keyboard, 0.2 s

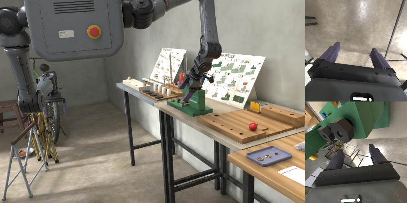R 137 349 1406, -41 77 49, 11 57 -81, 76. L -583 446 1513, 0 100 0, -98 0 -19, 94. Base. Camera 1268, -2 26 96, 100 7 0

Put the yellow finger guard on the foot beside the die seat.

R> d16 r1 s17 q14 l6
